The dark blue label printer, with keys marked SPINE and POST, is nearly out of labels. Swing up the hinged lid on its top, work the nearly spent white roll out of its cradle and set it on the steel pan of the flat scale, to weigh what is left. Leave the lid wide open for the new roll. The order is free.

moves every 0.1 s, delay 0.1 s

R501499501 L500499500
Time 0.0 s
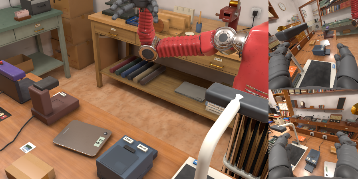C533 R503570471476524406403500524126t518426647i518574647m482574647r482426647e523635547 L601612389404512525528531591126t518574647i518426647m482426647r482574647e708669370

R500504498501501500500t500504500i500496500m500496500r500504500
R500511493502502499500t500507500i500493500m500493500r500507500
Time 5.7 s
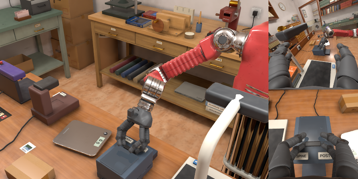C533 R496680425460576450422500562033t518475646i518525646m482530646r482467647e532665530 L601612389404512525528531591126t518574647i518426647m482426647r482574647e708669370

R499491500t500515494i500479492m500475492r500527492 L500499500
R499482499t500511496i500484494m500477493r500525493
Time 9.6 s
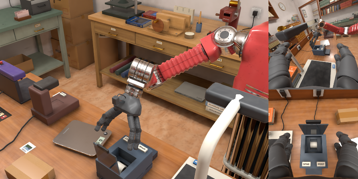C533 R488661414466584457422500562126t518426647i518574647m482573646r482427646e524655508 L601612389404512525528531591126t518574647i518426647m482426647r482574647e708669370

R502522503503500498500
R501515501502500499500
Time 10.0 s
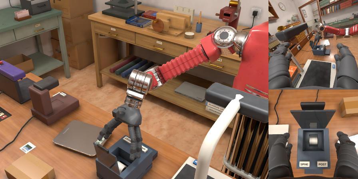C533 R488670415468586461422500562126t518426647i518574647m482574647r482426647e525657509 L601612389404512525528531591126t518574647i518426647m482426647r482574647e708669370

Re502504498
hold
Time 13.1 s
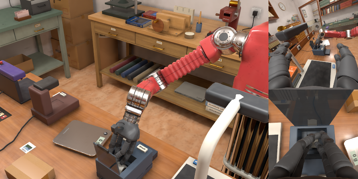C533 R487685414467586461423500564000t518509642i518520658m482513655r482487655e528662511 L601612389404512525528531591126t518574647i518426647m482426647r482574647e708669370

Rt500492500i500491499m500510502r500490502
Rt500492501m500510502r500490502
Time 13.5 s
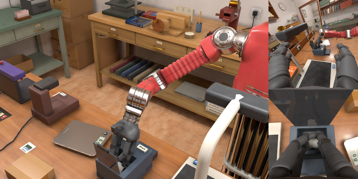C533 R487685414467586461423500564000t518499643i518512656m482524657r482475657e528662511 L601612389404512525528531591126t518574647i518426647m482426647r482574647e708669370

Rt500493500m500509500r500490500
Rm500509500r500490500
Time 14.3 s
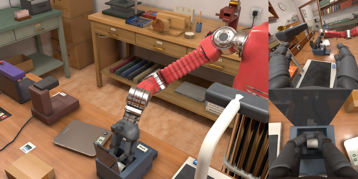C533 R487685414467586461423500564000t518496642i518511656m482533658r482460657e528663511 L601612389404512525528531591126t518574647i518426647m482426647r482574647e708669370

R501511501t500501499m500501500r500499500
R501508500t500502499m500501500e505506501
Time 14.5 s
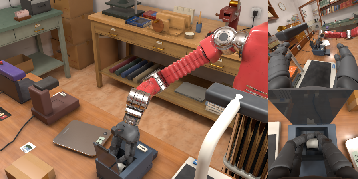C533 R487689414467586461423500564000t518497641i518511656m482533658r482459657e529663512 L601612389404512525528531591126t518574647i518426647m482426647r482574647e708669370

R501504500t500501500
hold
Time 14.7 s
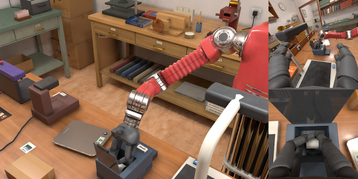C533 R487690414467586461423500564000t518498641i518511656m482534658r482460658e530665512 L601612389404512525528531591126t518574647i518426647m482426647r482574647e708669370

Rt500500501m500501500r500499500
hold
Rt500509502i500498499m500482499r500532497
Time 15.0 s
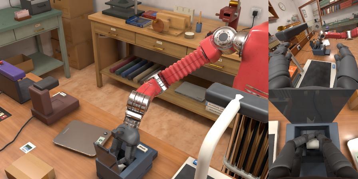C533 R487690414467586461423500564000t518498642i518511656m482534658r482460658e530665512 L601612389404512525528531591126t518574647i518426647m482426647r482574647e708669370

Rt500527498r500535497
Rt500542488m500484499r500526497
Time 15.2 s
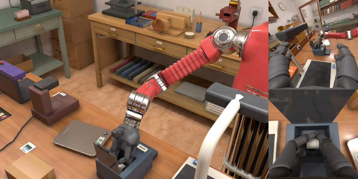C533 R487690414467586461423500564000t518506644i518514656m482527658r482476658e530665512 L601612389404512525528531591126t518574647i518426647m482426647r482574647e708669370

Rt500534487i500497500r500517497
Rt500523486i500491499m500485498r500518497
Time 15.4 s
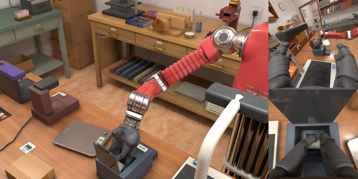C533 R487690414467586461423500564000t518523644i518532658m482527658r482476658e530665511 L601612389404512525528531591126t518574647i518426647m482426647r482574647e708669370

Rt500518486i500485499m500481498r500520496
Rt500515488i500484499m500479497r500523496
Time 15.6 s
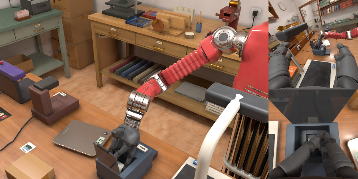C533 R487690414467586461423500564000t518523644i518533658m482527658r482476658e530665511 L601612389404512525528531591126t518574647i518426647m482426647r482574647e708669370

R500498501t500516486i500485499m500478496r500524495
R500494501t500517486i500483499m500475495r500526495
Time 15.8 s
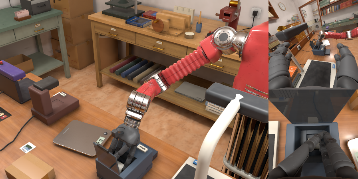C533 R487690414467586461423500564000t518523643i518533658m482526658r482476658e530665512 L601612389404512525528531591126t518574647i518426647m482426647r482574647e708669370

R500487501t500517487i500481499m500473495r500527494
R500478502499500501500t500518486i500476498m500470493r500529494
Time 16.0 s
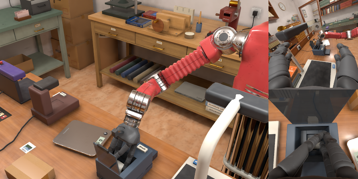C533 R487686414467586461423500564000t518523643i518534658m482526658r482475658e529664511 L601612389404512525528531591126t518574647i518426647m482426647r482574647e708669370

R500469503t500517488i500481499m500468492r500531493
R500459505t500518487i500483499m500466492r500533492
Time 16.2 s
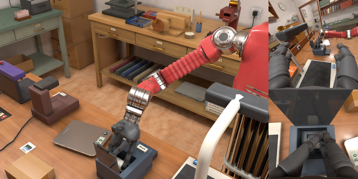C533 R487681415467585460423500564000t518523644i518533658m482525658r482475658e528662511 L601612389404512525528531591126t518574647i518426647m482426647r482574647e708669370

R499453508499500501500t500517488m500464490r500534492e491486497
R491456517498502502500t500516488m500462489r500536491
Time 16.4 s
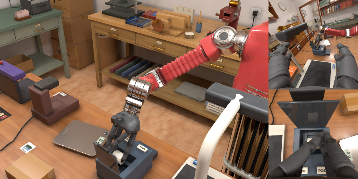C533 R486671416466585460423500564000t518525642i518536658m482525658r482475658e525658511 L601612389404512525528531591126t518574647i518426647m482426647r482574647e708669370

R482462527497505503500t500513490m500461489r500538490
R473473536497507503500t500513491i500480499m500459488r500540489
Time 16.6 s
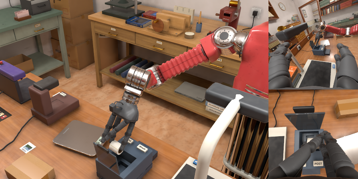C533 R481661424462583459426500568000t518525643i518536658m482525658r482475658e524655514 L601612389404512525528531591126t518574647i518426647m482426647r482574647e708669370

R468484540497508503500t500513490i500481499m500457487r500542488e498492530
R465491541497509504500t500515488m500456486r500544487e501495532
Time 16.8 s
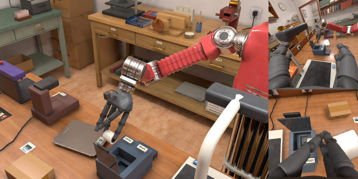C533 R475659431458581459430500571000t518525643i518535658m482524658r482475658e523653521 L601612389404512525528531591126t518574647i518426647m482426647r482574647e708669370

R465495540497509504500t500513489m500455485r500545486e502494531
R464498541497510504500t500513488i500484500m500452483r500547484e503494530
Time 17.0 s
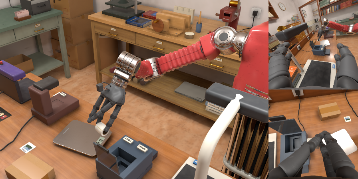C533 R467658439453579461435499576000t518525643i518535658m482524658r482475658e523652528 L601612389404512525528531591126t518574647i518426647m482426647r482574647e708669370

R464501542498510504500t500514486i500483499m500450482r500549483e504495528
R465508540498509504500t500514486i500485500m500449481r500550482e507499527
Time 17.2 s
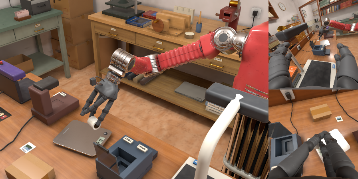C533 R457659451447577463442499581000t518524642i518534658m482524658r482475658e524651534 L601612389404512525528531591126t518574647i518426647m482426647r482574647e708669370

R466516538497509504500t500514486i500484499m500448480r500551482
R470525535497509503500t500513486i500486500m500446479r500552481
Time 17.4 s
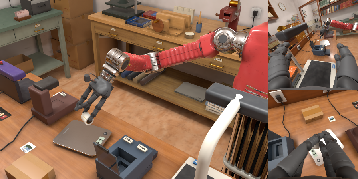C533 R451662457444575465446499584000t518524641i518534658m482524658r482475658e526651540 L601612389404512525528531591126t518574647i518426647m482426647r482574647e708669370

R474532531498508503500t500515484i500485500r500553481
R480537523499506503500
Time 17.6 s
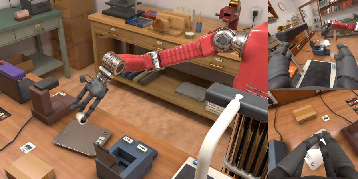C533 R444671465440573467452500588000t518523641i518534658m482524658r482475658e529652544 L601612389404512525528531591126t518574647i518426647m482426647r482574647e708669370

R485539518499505502500t500512488i500487500e512516505
R490536512499503501500t500514486i500488500e511517501
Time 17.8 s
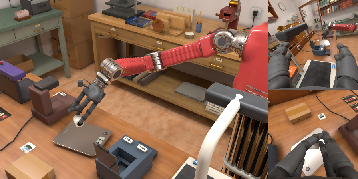C533 R441678468438572468455500589000t518522641i518534658m482524658r482475658e531655545 L601612389404512525528531591126t518574647i518426647m482426647r482574647e708669370

R494528507500502501500t500512487i500489500r500552481
R498519504i500490500
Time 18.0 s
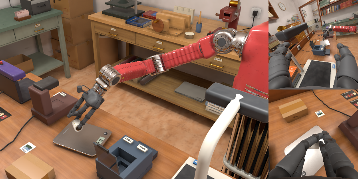C533 R440686469437572469456500590000t518522641i518533658m482524658r482475658e533658545 L601612389404512525528531591126t518574647i518426647m482426647r482574647e708669370

R500512503500501501500t500511488
R500505501t500513487i500491500
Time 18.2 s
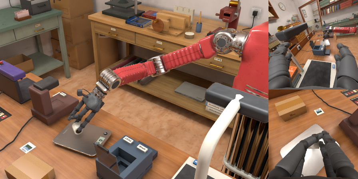C533 R440688470436571470457500590000t518521640i518533658m482524658r482475658e534659546 L601612389404512525528531591126t518574647i518426647m482426647r482574647e708669370

R500501500t500515485
Rt500512489
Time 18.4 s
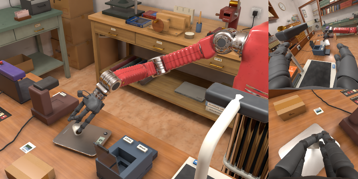C533 R439689470436571470457500590000t518521640i518533658m482524658r482475658e534660546 L601612389404512525528531591126t518574647i518426647m482426647r482574647e708669370

Rt500513488i500492500
Rt500512488
Ri500493500
hold
Rt500512489
Rt500513489
Rt500512490
Ri500493499
R500500501t500512490i500493499
R500502501i500492499
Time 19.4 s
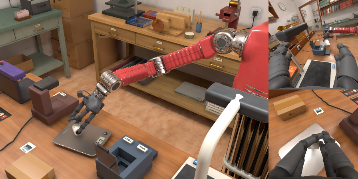C533 R439689470436571470457500590000t518521641i518533658m482524658r482475658e534660545 L601612389404512525528531591126t518574647i518426647m482426647r482574647e708669370

R501504500t500513490i500491498
R501504500i500493498
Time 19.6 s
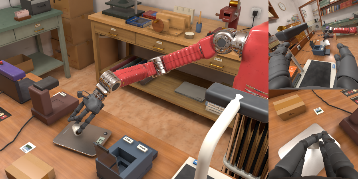C533 R439690470436571470456500590000t518520641i518533658m482524658r482475658e534660545 L601612389404512525528531591126t518574647i518426647m482426647r482574647e708669370

R500504501t500512491
R500503501t500508493i500490498
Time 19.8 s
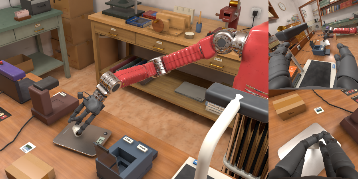C533 R439691470436571470457500590000t518525638i518533657m482524658r482475658e534660545 L601612389404512525528531591126t518574647i518426647m482426647r482574647e708669370

R501503501t500508492i500488499
R501503500t500506494
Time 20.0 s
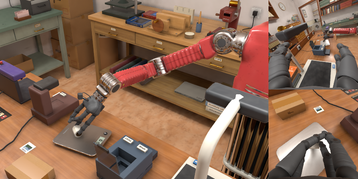C533 R439692470436571470457500590000t518525638i518533656m482524658r482475658e534661545 L601612389404512525528531591126t518574647i518426647m482426647r482574647e708669370

R500503500t500507493i500489500
R500499500t500508492i500490500
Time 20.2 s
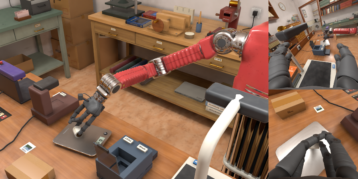C533 R439693470436571470457500590000t518525638i518532656m482524658r482475658e535661545 L601612389404512525528531591126t518574647i518426647m482426647r482574647e708669370

Rt500507494
Rt500509492
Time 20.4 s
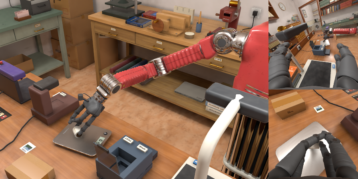C533 R439693470436571470457500590000t518525638i518533657m482524658r482475658e535661545 L601612389404512525528531591126t518574647i518426647m482426647r482574647e708669370

Rt500506494
Rt500507493i500489500
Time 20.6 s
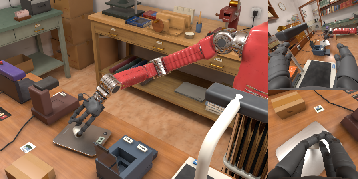C533 R440693470436571470457500590000t518525638i518533657m482524658r482475658e535661545 L601612389404512525528531591126t518574647i518426647m482426647r482574647e708669370

Rt500509491i500490500
Rt500507492i500489499m500493499r500511498
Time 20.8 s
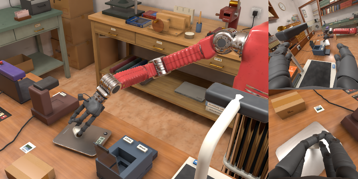C533 R439693470436571470457500590000t518524638i518533657m482524658r482475658e535661545 L601612389404512525528531591126t518574647i518426647m482426647r482574647e708669370

Rt500500498i500489499m500497499r500507499
Rt500482509i500506500m500512499r500491499
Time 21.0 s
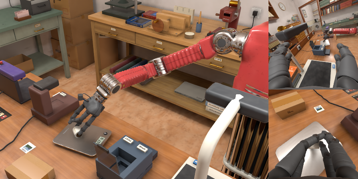C533 R439693470436571470457500590000t518523638i518531657m482527658r482475658e535661545 L601612389404512525528531591126t518574647i518426647m482426647r482574647e708669370

Rt500452517i500531496m500528496r500472497
Rt500421514i500546490m500540492r500460493
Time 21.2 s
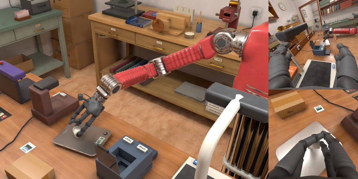C533 R439693470436571470457500590003t518514643i518533657m482530657r482472657e535661545 L601612389404512525528531591126t518574647i518426647m482426647r482574647e708669370

Rt500420501i500535491m500532493r500460490
Rt500446491i500521492m500523492
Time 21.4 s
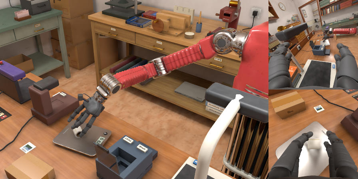C533 R439693470436571470457500590086t518461657i518563652m482556653r482446654e535661545 L601612389404512525528531591126t518574647i518426647m482426647r482574647e708669370

Rt500476492i500510496m500513495r500486494
Rt500491496i500505498
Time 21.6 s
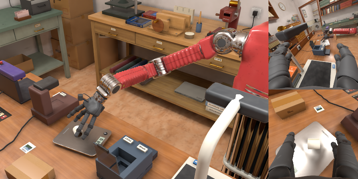C533 R439693470436571470457500590126t518428649i518574648m482568649r482430649e535661545 L601612389404512525528531591126t518574647i518426647m482426647r482574647e708669370

Ri500501499
R502494502t500498499m500502499
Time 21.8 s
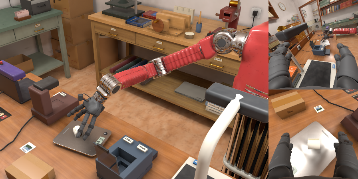C533 R439693470436571470457500590126t518423647i518577647m482573647r482427647e535661545 L601612389404512525528531591126t518574647i518426647m482426647r482574647e708669370

R505486503t500498499i500499500
R510475505t500499499i500499500
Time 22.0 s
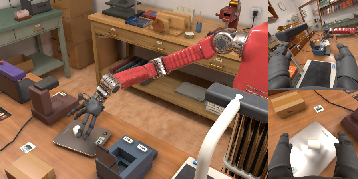C533 R440691470436571470457499590126t518422646i518576647m482574647r482427647e534660547 L601612389404512525528531591126t518574647i518426647m482426647r482574647e708669370

R516463508t500500499
R520456510t500502500e500484519
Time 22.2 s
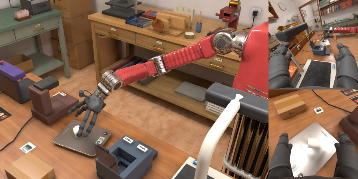C533 R443685471436571470457500590126t518421646i518575647m482574647r482426647e534657550 L601612389404512525528531591126t518574647i518426647m482426647r482574647e708669370

R522454511t500504501e501484518
R522457511e501486515
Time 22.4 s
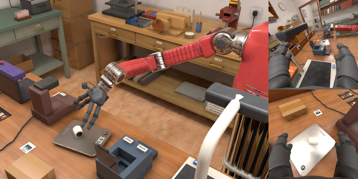C533 R447675473436571470456500590126t518423646i518575647m482574647r482426647e535653554 L601612389404512525528531591126t518574647i518426647m482426647r482574647e708669370

R519463509i500499500
R515472507t500501500
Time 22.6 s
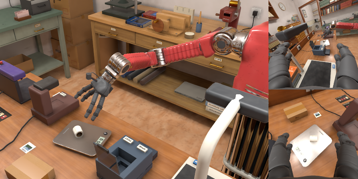C533 R453665476436571469456500590126t518425647i518574647m482574647r482426647e535651557 L601612389404512525528531591126t518574647i518426647m482426647r482574647e708669370

R510481505
R505489503
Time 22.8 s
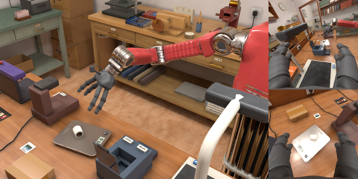C533 R455661477436571470456500590126t518426647i518574647m482574647r482426647e535649558 L601612389404512525528531591126t518574647i518426647m482426647r482574647e708669370

hold
R500498501
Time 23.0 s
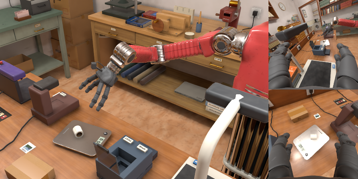C533 R455660477436571470456500590126t518426647i518574647m482574647r482426647e535649559 L601612389404512525528531591126t518574647i518426647m482426647r482574647e708669370

hold
hold
hold
